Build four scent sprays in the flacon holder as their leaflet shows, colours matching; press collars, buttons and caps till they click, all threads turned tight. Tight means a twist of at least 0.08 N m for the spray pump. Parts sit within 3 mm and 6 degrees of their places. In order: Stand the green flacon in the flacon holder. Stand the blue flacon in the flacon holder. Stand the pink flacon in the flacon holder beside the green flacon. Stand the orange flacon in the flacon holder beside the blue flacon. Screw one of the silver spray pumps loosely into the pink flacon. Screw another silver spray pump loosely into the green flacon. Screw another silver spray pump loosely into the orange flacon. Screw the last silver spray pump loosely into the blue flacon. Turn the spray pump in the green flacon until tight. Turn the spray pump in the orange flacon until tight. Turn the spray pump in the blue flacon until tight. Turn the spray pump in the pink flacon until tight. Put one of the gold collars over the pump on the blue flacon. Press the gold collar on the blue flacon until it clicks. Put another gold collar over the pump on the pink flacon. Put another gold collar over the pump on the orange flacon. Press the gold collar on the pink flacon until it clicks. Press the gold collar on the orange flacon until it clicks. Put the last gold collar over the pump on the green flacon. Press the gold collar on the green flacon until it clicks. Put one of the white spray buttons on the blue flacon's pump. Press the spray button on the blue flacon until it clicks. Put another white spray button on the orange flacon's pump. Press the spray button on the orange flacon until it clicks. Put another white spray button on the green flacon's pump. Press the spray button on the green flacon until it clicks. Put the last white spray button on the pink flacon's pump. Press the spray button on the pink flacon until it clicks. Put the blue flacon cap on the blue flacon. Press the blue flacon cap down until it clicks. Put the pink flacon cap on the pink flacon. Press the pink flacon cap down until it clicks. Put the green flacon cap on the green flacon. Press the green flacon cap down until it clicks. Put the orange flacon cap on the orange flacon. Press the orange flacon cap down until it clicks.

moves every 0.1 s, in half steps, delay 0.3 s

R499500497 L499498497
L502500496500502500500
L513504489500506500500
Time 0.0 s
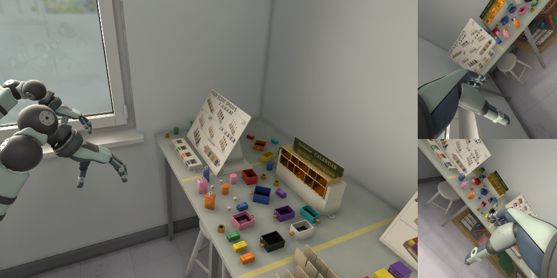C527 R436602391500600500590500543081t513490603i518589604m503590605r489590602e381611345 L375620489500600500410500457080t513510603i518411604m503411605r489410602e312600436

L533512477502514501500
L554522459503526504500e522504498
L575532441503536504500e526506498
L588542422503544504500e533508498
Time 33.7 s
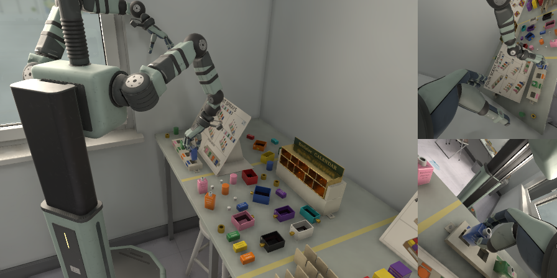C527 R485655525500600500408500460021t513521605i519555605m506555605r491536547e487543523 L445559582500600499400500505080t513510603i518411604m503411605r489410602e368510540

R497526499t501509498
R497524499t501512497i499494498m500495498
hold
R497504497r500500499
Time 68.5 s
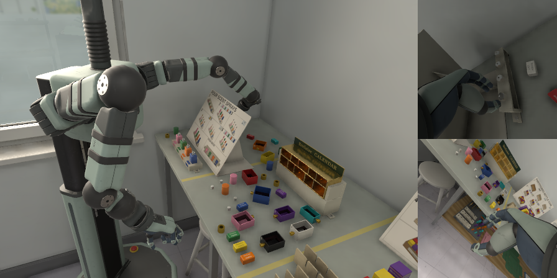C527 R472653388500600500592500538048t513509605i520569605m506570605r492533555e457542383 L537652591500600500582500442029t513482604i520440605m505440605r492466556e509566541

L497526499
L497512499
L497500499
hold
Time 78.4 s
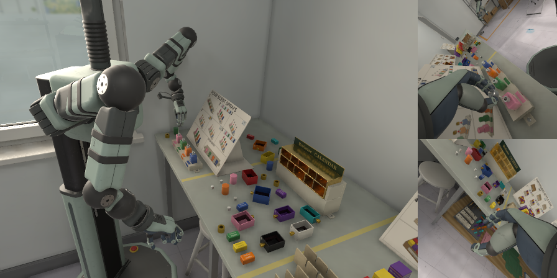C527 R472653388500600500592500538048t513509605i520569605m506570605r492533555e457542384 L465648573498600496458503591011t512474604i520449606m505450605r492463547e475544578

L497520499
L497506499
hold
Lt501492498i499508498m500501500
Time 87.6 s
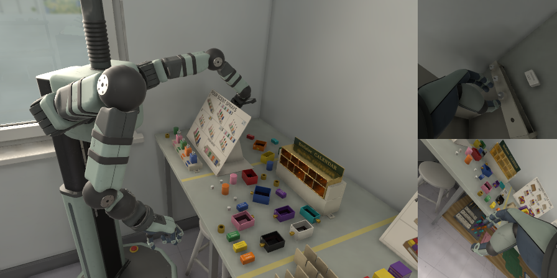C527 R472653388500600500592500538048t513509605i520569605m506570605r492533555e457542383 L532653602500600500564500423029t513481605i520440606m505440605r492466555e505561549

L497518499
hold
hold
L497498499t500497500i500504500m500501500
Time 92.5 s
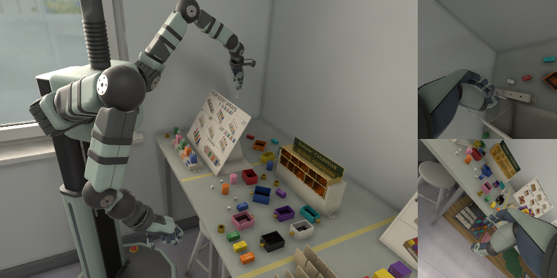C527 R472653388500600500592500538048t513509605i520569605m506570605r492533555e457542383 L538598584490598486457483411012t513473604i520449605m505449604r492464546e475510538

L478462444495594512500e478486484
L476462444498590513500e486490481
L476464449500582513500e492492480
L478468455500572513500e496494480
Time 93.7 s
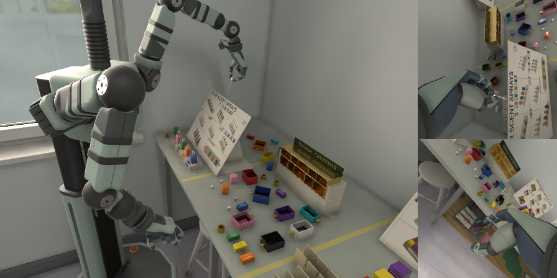C527 R472653388500600500592500538048t513509605i520569605m506570605r492533555e457542384 L529582560466592517412462529012t513473604i520448606m505448604r492464546e465504529

L494502500499502498500
L490512503499506498500
L483524507499514496500
L476538512497520497500
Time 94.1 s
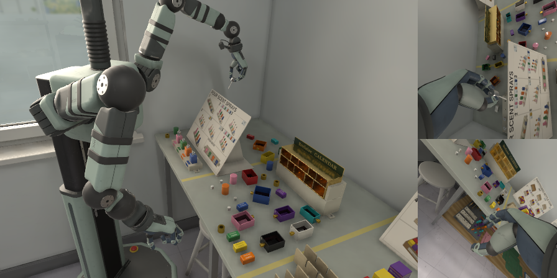C527 R472653388500600500592500538048t513509605i520569605m506570605r492533555e457542383 L529582561466592517412462529012t513473604i520448606m505448605r492464546e465504529

L468550512496526495500
L460558514496532493500
L452566513494538494500t501491497i499509497
L445570513494542494500
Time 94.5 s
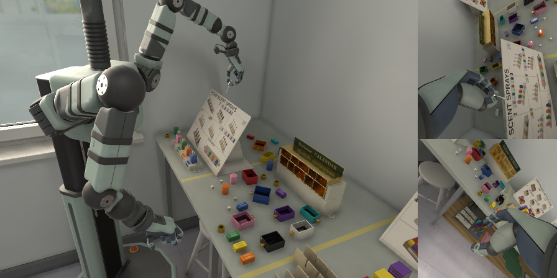C527 R472653388500600500592500538048t513509605i520569605m506570605r492533555e457542383 L525590563471594520416465542012t513473604i520448606m505448605r492464546e466504532

L440574510493546492500
L435574508491548492500
L430576505489550493500e527528546
L425574500487552493500e533534546
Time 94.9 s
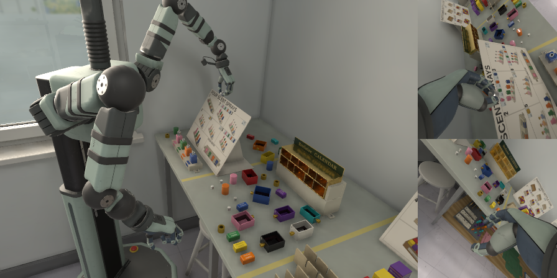C527 R472653388500600500592500538048t513509605i520569605m506570605r492533555e457542383 L516603565480595522428470563012t513473604i520448605m505448605r492464546e467506537

L419570496488550495500e535538544
L415566491486550496500e537542539
L418560486486548496500e540546534
L417554482487546498500e540548527
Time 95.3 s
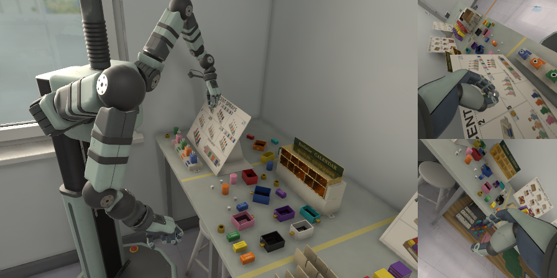C527 R472653388500600500592500538048t513509605i520569605m506570605r492533555e457542383 L500621565494598518458481589012t512473604i520448605m505448605r492464546e474513549

L422546478485542500500e538546522
L428538476485536500500e536544516
L437530478488530502500e530538509
L445520479490524501500e526532504
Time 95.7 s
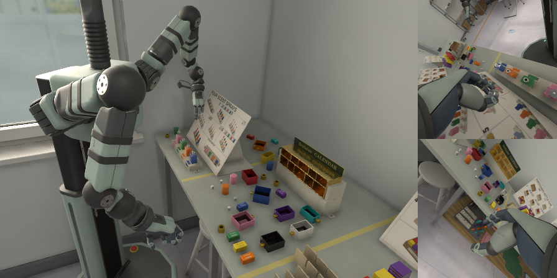C527 R472653388500600500592500538048t513509605i520569605m506570605r492533555e457542383 L485631562500599510486490598012t512473604i520448605m505448605r492464546e480520554

L459514481492516500500e520524502
L476508489496508501500e513514500
L488502495498504501500
hold
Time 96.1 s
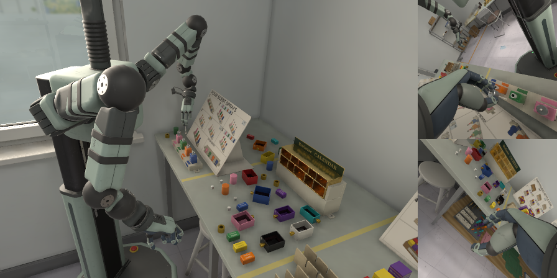C527 R472653388500600500592500538048t513509605i520569605m506570605r492533555e457542383 L472638557500600501507499600012t512473604i520448605m505448605r492464546e487530557

hold
hold
hold
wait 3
L498510501
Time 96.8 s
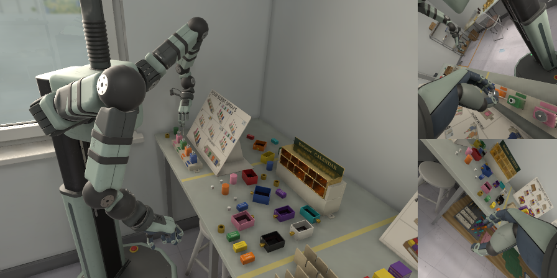C527 R472653388500600500592500538048t513509605i520569605m506570605r492533555e457542383 L471638556500600500509500600012t512473604i520448605m505448605r492464546e488531557

L498520501t503491498m500502499
L497516499
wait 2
L497498499
hold
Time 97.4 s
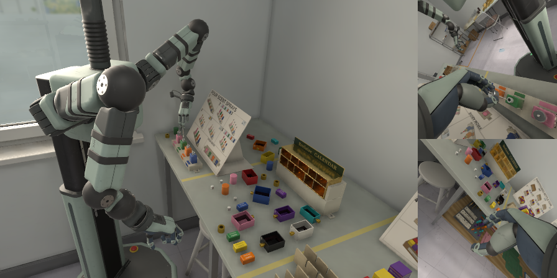C527 R472653388500600500592500538048t513509605i520569605m506570605r492533555e457542383 L471641557500600500509500600012t513474604i520448605m505448604r492464546e488533559

hold
L501506502499500504500
L503514501498500507500
L500522500498500507500
L498528501
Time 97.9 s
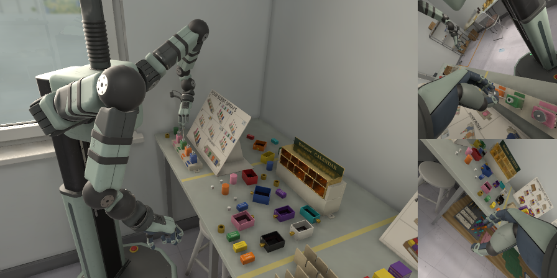C527 R472653388500600500592500538048t513509605i520569605m506570605r492533555e457542383 L471641556500600500509500600012t513474604i520448605m505448604r492464546e488533559

L498534501
L497540499
L497538499
L497532499
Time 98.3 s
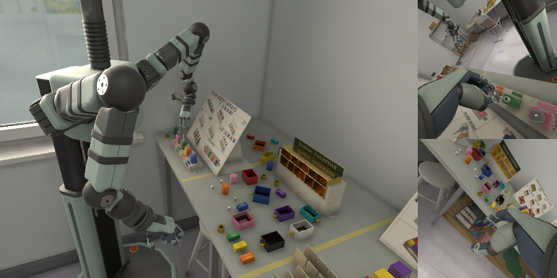C527 R472653388500600500592500538048t513509605i520569605m506570605r492533555e457542383 L472645557496600499509502600012t513474604i520448605m505448604r492464546e489537561

L498518501
L497506499
hold
hold
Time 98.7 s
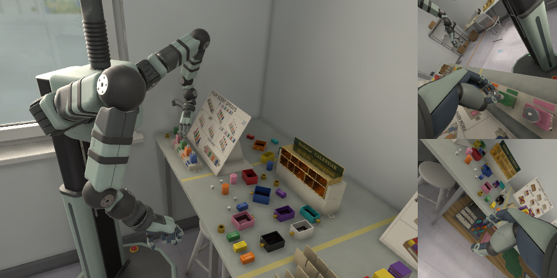C527 R472653388500600500592500538048t513509605i520569605m506570605r492533555e457542383 L472654557496600499509502600012t513474604i520448605m505448604r492464546e490544566

hold
L498508501
L496518501t501490497
L496514499
L497504499
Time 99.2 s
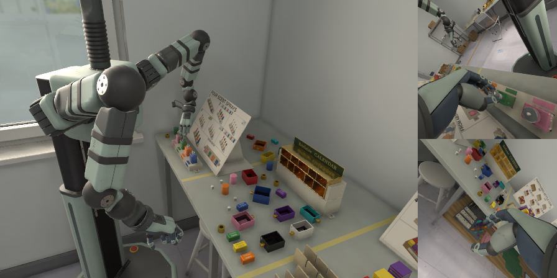C527 R472653388500600500592500538048t513509605i520569605m506570605r492533555e457542383 L472654557496600499509502600012t513474604i520448605m505448604r492464546e490544566

Lt501489497i498509497
Lt502487496i498510496m500503499
Lt501490497i499508497m500502499
Lt501497499i500502499m500501500
L497498499t500501500i500499500m500499500
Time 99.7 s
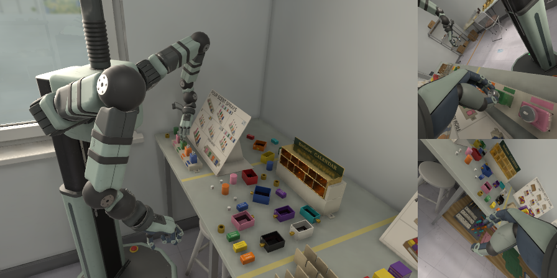C527 R472653388500600500592500538048t513509605i520569605m506570605r492533555e457542383 L472657557496600499509502600012t513473604i520449605m505448604r492464546e490546567

hold
L497496499t500501500i500499500m500499500
L497482499i500499500m500498500
L497462499t500503500i500497500m500496500
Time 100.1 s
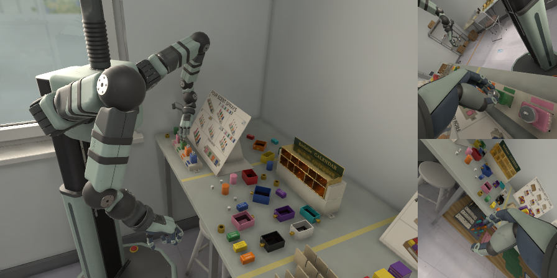C527 R472653388500600500592500538048t513509605i520569605m506570605r492533555e457542383 L472657557496600499509502600014t513475604i521447605m505448604r492464546e490546567

L497434499t500506500i500493500m500493500r500501502
L497412499m500495501r500502505
L497408499i499496500m500497501r500502506
L497416499r500501505
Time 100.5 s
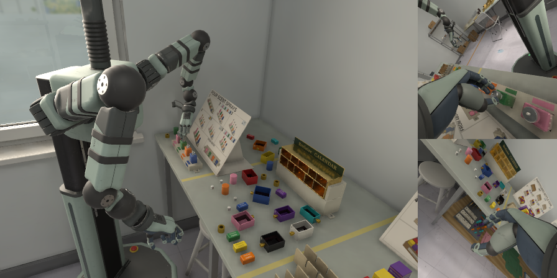C527 R472653388500600500592500538048t513509605i520569605m506570605r492533555e457542383 L472652557496600499509502600019t512477604i521445605m505445604r492464547e490540563

L496432501m500499500r500500504
L497448505501498502500r500500503
L498468521510490512500
L500484542520482523500
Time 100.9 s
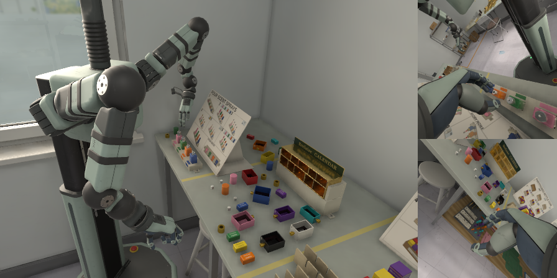C527 R472653388500600500592500538048t513509605i520569605m506570605r492533555e457542383 L472633557496600499509501600028t512481604i520440605m505441605r492466553e487527553

L504488561528472531500
L509484570536464535500
L513478576540458536500
L519472576544456533500
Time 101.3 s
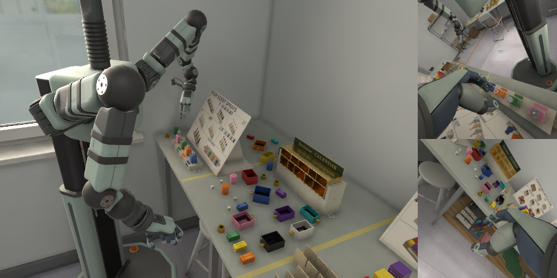C527 R472653388500600500592500538048t513509605i520569605m506570605r492533555e457542383 L471627563484598508500492600029t512481604i520440605m505440605r492466555e487524549

L522466571544454526500
L528462569547450523500
L532458563548450519500
L537456560548448514500
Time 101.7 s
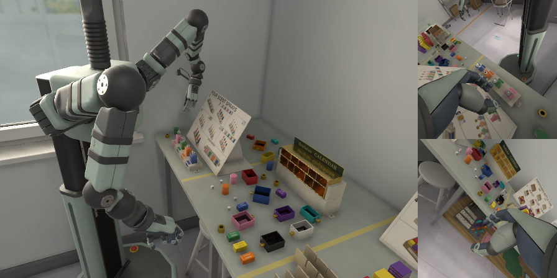C527 R472653388500600500592500538048t513509605i520569605m506570605r492533555e457542383 L474622580456586526476461589029t512481604i520440605m505440605r492466555e488523545

L542452554547448509500
L545452549547448504500
L549454543548446500500
L549458537547446496500
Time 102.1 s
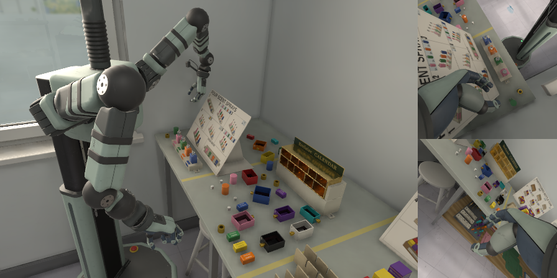C527 R472653388500600500592500538048t513509605i520569605m506570605r492533555e457542383 L481613593435569532455431557029t512481604i520440605m505440605r492466555e488521541

L552462532544446493500
L554468527543444489500
L555480523542444487500
L556490518541444483500
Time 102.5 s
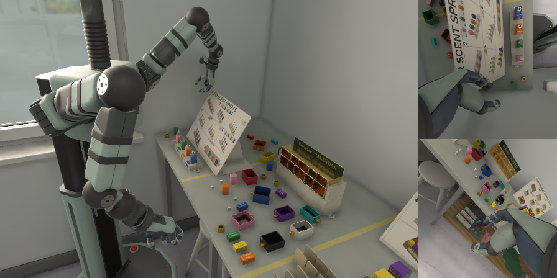C527 R472653388500600500592500538048t513509605i520569605m506570605r492533555e457542383 L492603602424559526441420510029t512481604i520440605m505440605r492466555e489521537

L557502514538442482500
L554512512535442479500
L551526509533442477500
L549538508532442475500
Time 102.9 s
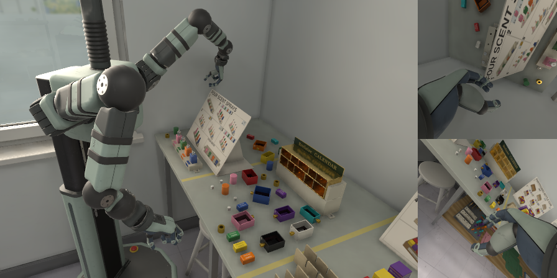C527 R472653388500600500592500538048t513509605i520569605m506570605r492533555e457542383 L504600606422561512439430462029t512481604i520440605m505440605r492466555e492524536

L544550505530440474500
L539560505528440475500
L532570503525438473500
L525576505525438473500
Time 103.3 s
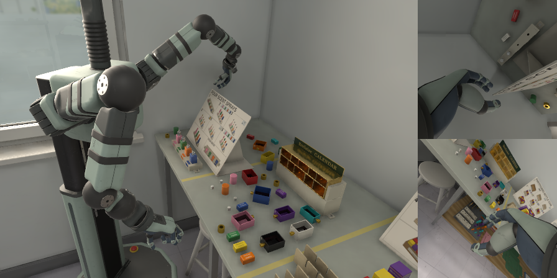C527 R472653388500600500592500538048t513509605i520569605m506570605r492533555e457542383 L516606608431573496455452425029t512481604i520440605m505440605r492466555e496530538

L519576507525438473500
L514572506525440473500
L511568507527440473500
L505564509527440473500
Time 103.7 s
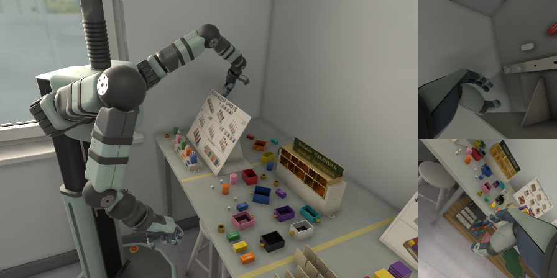C527 R472653388500600500592500538048t513509605i520569605m506570605r492533555e457542383 L523622609451586484487475404029t512481604i520440605m505440605r492466555e501540543

L501560510527440471500
L497558511527442471500
L493552513525444473500
L493544513522450476500
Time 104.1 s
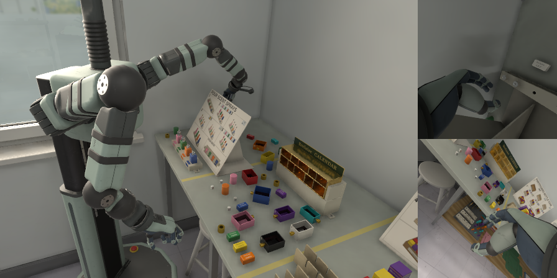C527 R472653388500600500592500538048t513509605i520569605m506570605r492533555e457542383 L527637611476596485527492404029t512481604i520440605m505440605r492466555e503550548

L494538508516466485500
L495532504510484491500
L496518499503494497500
hold
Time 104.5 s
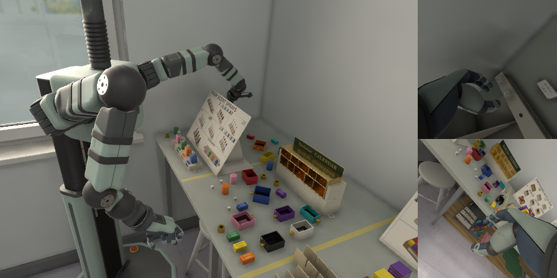C527 R472653388500600500592500538048t513509605i520569605m506570605r492533555e457542383 L527648614498600497561499421029t512481604i520440605m505440605r492466555e504558551

L496498499500500500500
hold
L497498499
hold
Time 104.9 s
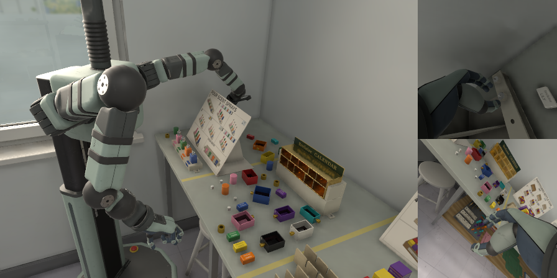C527 R472653388500600500592500538048t513509605i520569605m506570605r492533555e457542383 L527652614500600500564500424029t512481604i520440605m505440605r492466555e504560552

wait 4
L497496497
hold
hold
hold
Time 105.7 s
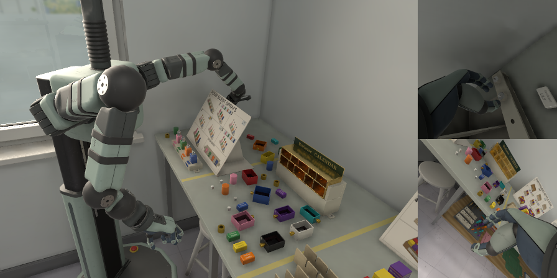C527 R472653388500600500592500538048t513509605i520569605m506570605r492533555e457542383 L527652614500600500564500423029t512481604i520440605m505440605r492466555e504560552

L496516499
L496532499
L496538499
L498534501
L497520499
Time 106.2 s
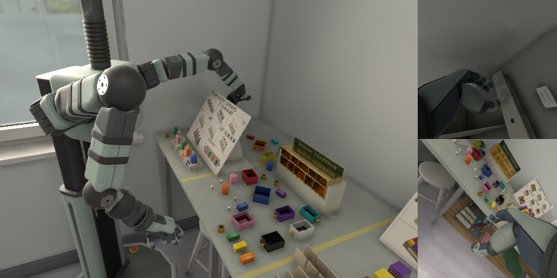C527 R472653388500600500592500538048t513509605i520569605m506570605r492533555e457542383 L526654614500600500564500423029t512481604i520440605m505440605r492466555e504563552

hold
hold
hold
L497498499t500498500i500502500m500501500
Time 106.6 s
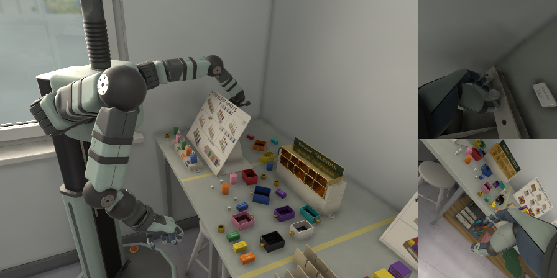C527 R472653388500600500592500538048t513509605i520569605m506570605r492533555e457542383 L526660614500600500564500423029t512481604i520440605m505440605r492466555e504567552

L497500499t500495500i500505500m500504500
hold
Lt500495500i500505500m500504500
L497498499t500496500i500505500m500504500
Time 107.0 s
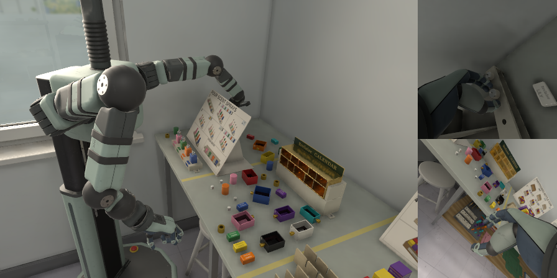C527 R472653388500600500592500538048t513509605i520569605m506570605r492533555e457542383 L526660614500600500564500423028t512481604i520440605m505440605r492466555e504567552

Lt500496500m500504500
Li500501500m500501500
L497494499t501492498i499504499m500502499r500500499
L497478499t502486495i499507497m500505497r500500497
